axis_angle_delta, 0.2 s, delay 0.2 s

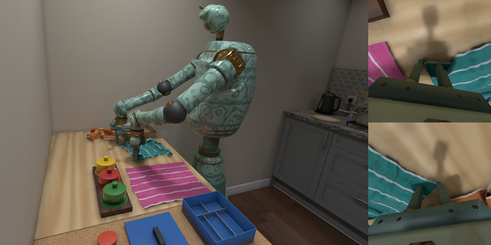R 521 -85 21, 0 -1 -100, 98 -18 0, 35. L 417 107 19, -1 -1 -100, -10 -99 1, 35. Base. Camera 351 1169 537, -15 -95 -28, -99 12 10

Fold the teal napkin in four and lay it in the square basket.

right position: -0.1 0.0 -0.2; rotation: 0.61 -0.79 -0.10 0.1
left position: 0.0 0.0 -0.2; rotation: -0.56 -0.48 -0.68 0.1
base: 0.0 0.0 0.0
